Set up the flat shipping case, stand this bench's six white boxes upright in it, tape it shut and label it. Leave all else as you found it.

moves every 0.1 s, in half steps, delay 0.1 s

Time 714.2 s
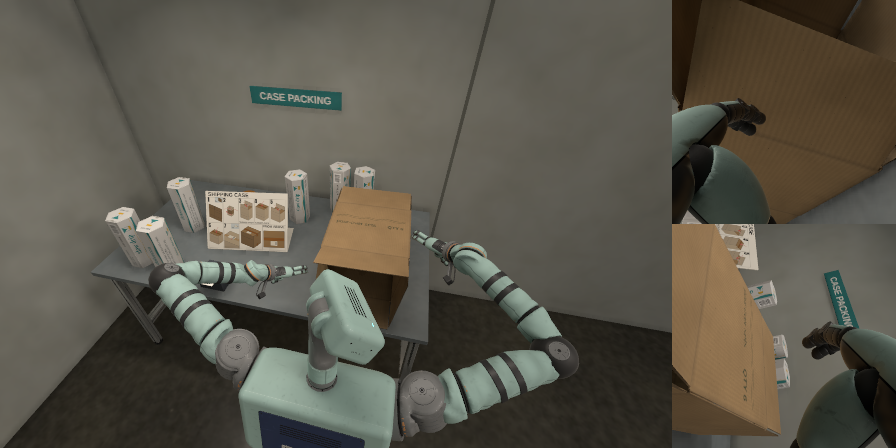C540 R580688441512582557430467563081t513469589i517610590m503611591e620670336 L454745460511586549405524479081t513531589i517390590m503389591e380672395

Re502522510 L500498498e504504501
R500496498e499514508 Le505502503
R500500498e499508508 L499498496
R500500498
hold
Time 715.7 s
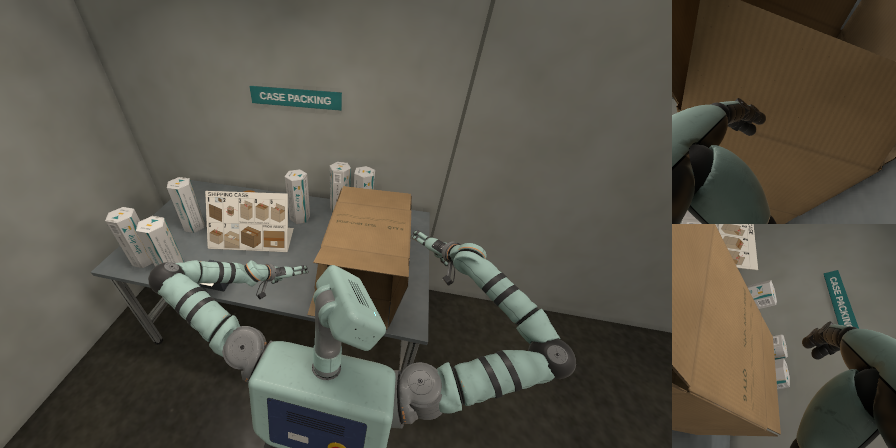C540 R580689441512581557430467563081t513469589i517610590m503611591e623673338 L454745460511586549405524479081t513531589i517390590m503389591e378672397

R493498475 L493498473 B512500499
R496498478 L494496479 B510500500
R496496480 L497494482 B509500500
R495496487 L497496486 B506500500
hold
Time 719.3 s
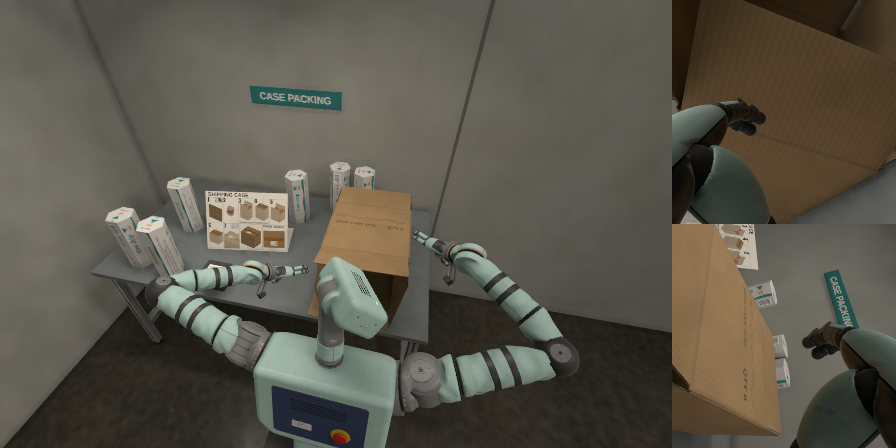C540 R580689441512582557430467563081t513469589i517610590m503611591e625673338 L454745461511586549405524479081t513531589i517390590m503389591e372685395

Re506524513
Re507528515
Re507528515
Re507532517
Re508542523
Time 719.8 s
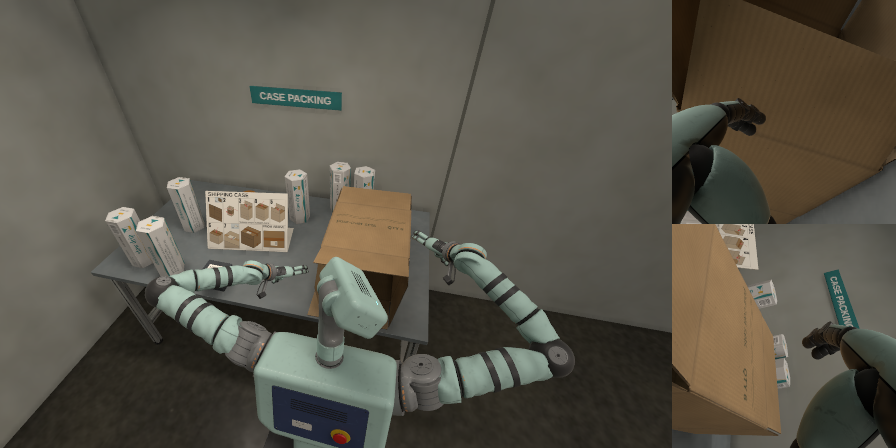C540 R580689441512582557430467563081t513469589i517610590m503611591e626680341 L454745461511586549405524479081t513531589i517390590m503389591e372685395

Re507548529
Re506556533 Le501506504
Re503566540
Re499572547
Re495554540
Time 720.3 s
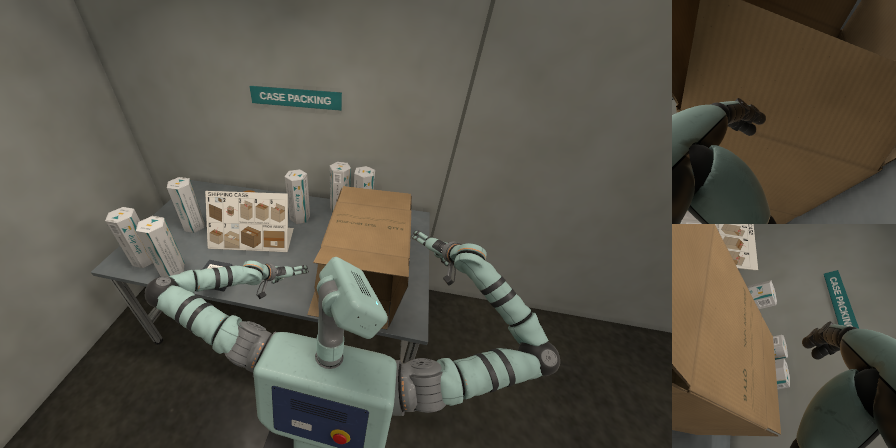C540 R580689441512582557430467563081t513469589i517610590m503611591e628696350 L454745461511586549405524479081t513531589i517390590m503389591e372685395

hold
hold
hold
hold
Le496520501
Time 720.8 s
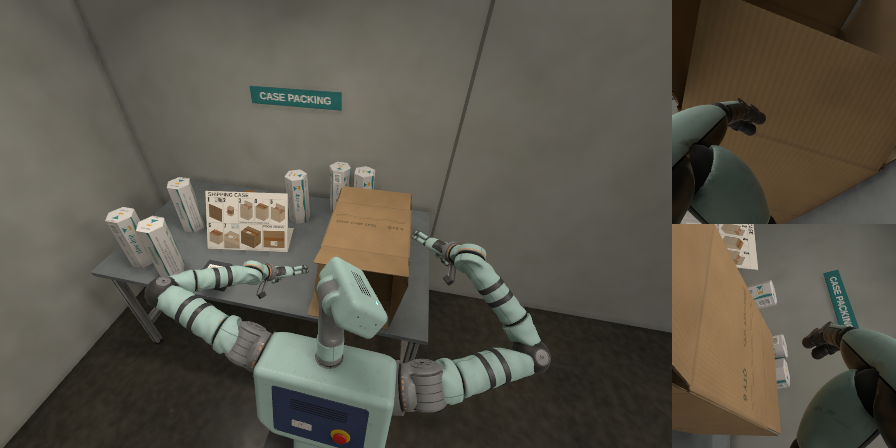C540 R580689441512582557430467563081t513469589i517610590m503611591e627698352 L454745460511586549405524479081t513531589i517390590m503389591e372685395

Le496532501
Le491536496
Le493544497
Le491558496
Le490574492
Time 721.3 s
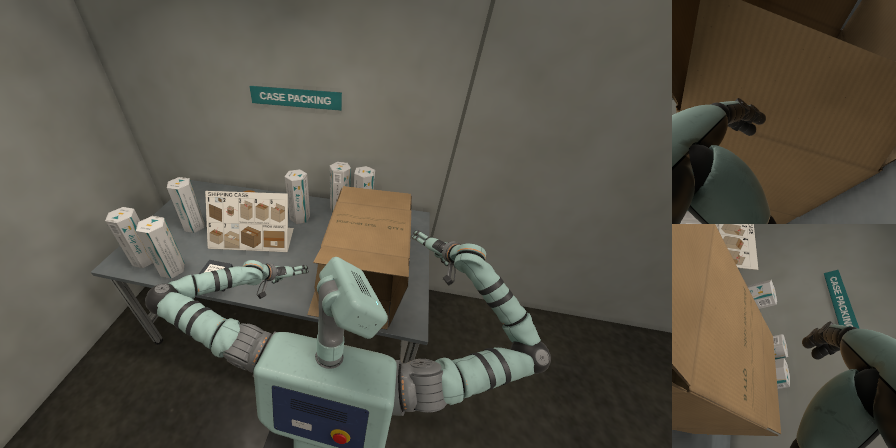C540 R580689441512582557430467563081t513469589i517610590m503611591e627698352 L454745461511586549405524479081t513531589i517390590m503389591e369695393

Le494590491
Le503598493
Le507584495
hold
hold
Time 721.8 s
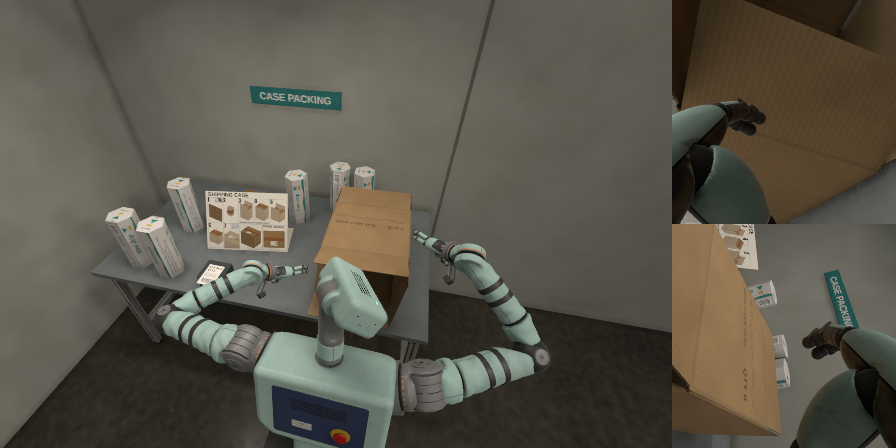C540 R580689441512582556430467563081t513469589i517610590m503611591e627699352 L454745461511586549405524479081t513531589i517390590m503389591e369715391

hold
hold
R500514502496504513500 L505494503490494490500
R501530506491510526500 L508490509482488481500
R503536506489512528500 L510488510480484477500
R503534506489510528500 L510488508480484477500
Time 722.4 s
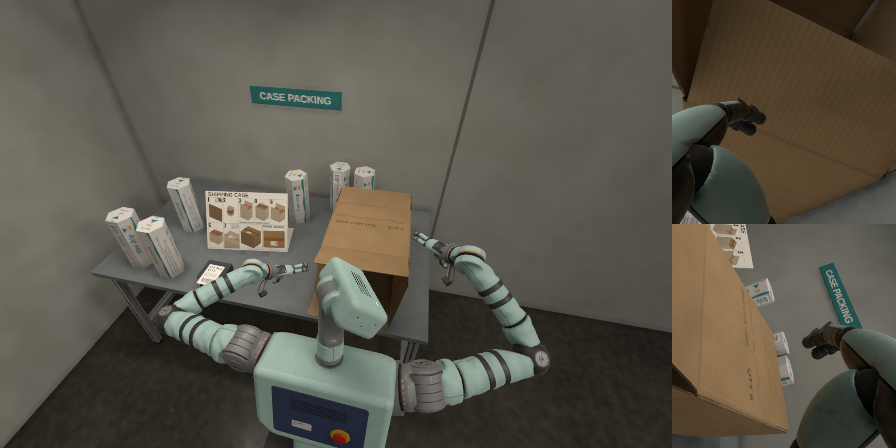C540 R580693442504585552437462568081t513469589i517610590m503611591e628702351 L455744462516589542409530471081t513531589i517390590m503389591e370716392

R503534506489510530500 L510488508480484477500
R501536506489512530500 L510490508478486478500
R501536504489512528500 L510490508478486478500
R503536506489510528500 L508492511480484477500
R503536506489510528500 L508490511480484477500e510522508
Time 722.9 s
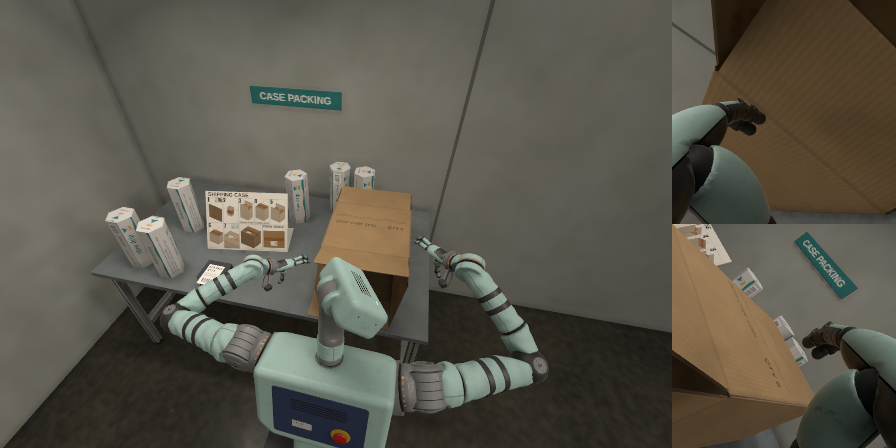C540 R580704443485589544457454578081t513469589i517610590m503611591e628709348 L459742464531592526423540450081t513531589i517390590m503389591e372718395

R503536506489512528500 L508490509480484477500
R501536506489512530500e494536499 L510490508480486477500
R501536506489510528500e494538499 L510490508480486477500
R501536506489510528500 L510490508480484477500
R503536506489512528500 L508492509480484477500
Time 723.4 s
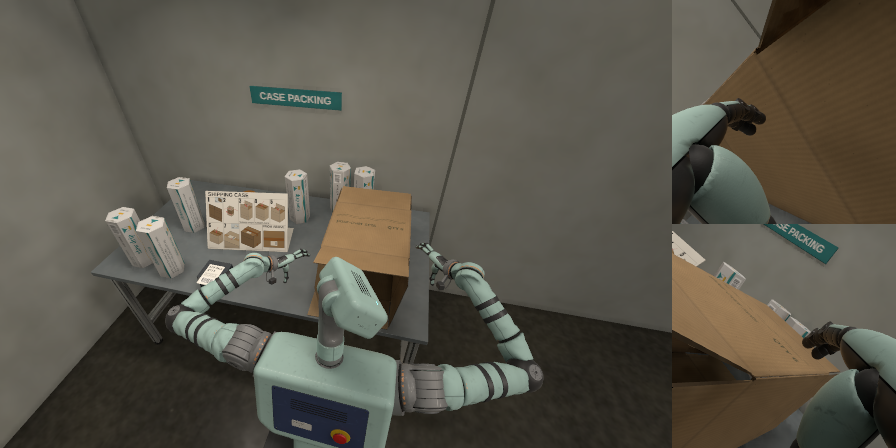C540 R580715446464586537479454586081t513469589i517610590m503611591e627717347 L462740467548587513441543432081t513531589i517390590m503389591e374722396

R503538504489512528500 L508492509480484477500
R501538504489510530500 L510492508480484477500
R501536506489510530500 L509490506480486477500
R503538506489512528500 L509490506480486477500
R503538504489512528500 L510492508480484477500
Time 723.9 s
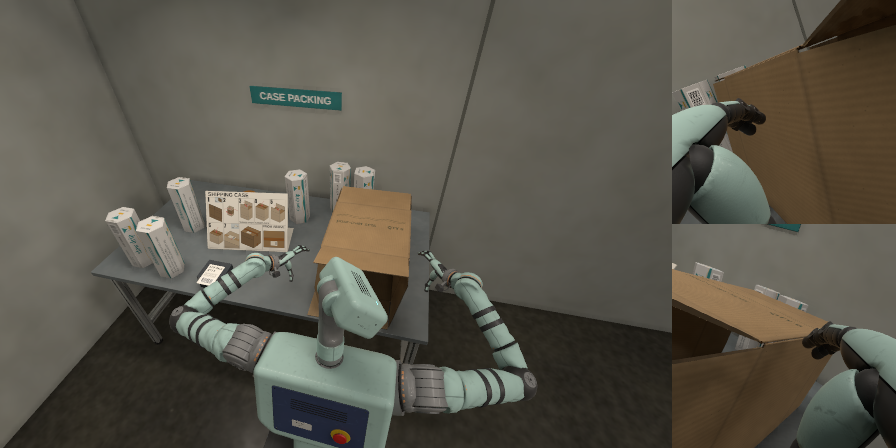C540 R580726448444576533501461592081t513469589i517610590m503611591e625726345 L465738469564577504461537416081t513531589i517390590m503389591e376725398

R501536504489510528500 L510492508480484477500
R501538506489510528500 L507492507478486478500
R501536504489510527500 L507494507480486479500
R500520502493508518500 L505496503489490486500
R500504500 L502496500
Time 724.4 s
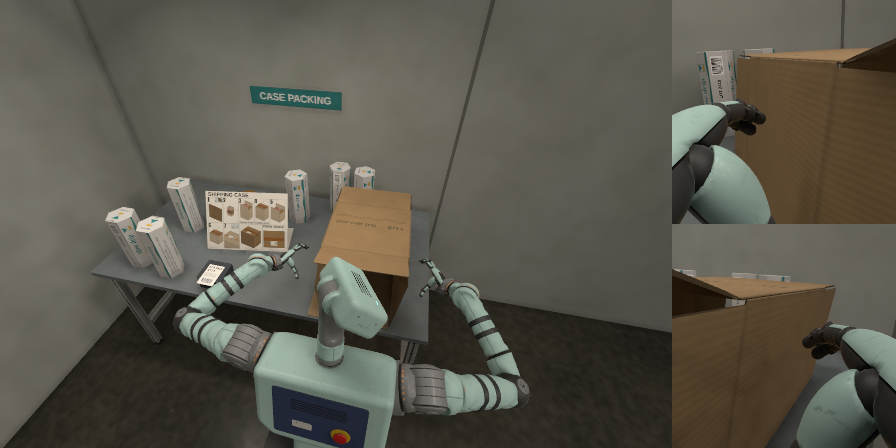C540 R580736449429563532519474595081t513469589i517610590m503611591e622733343 L468736472578563500480526406081t513531589i517390590m503389591e377729398

L500496498500500500500
hold
hold
hold
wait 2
R500494498
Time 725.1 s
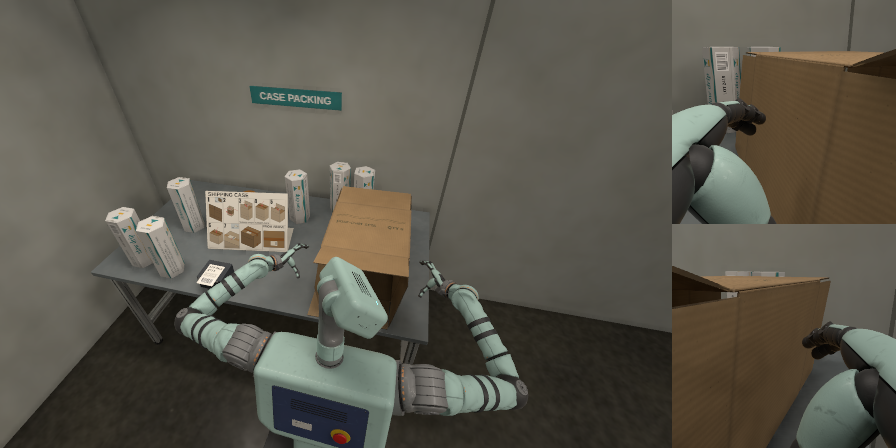C540 R580736449428562532520474594081t513469589i517610590m503611591e622733343 L468736472579562500480526405081t513531589i517390590m503389591e377729398

hold
hold
hold
R498516535510498500500 L512514530509502496500
R497534572520498500500 L522534565519502490500
R496542586524498500500 L527544580521502490500
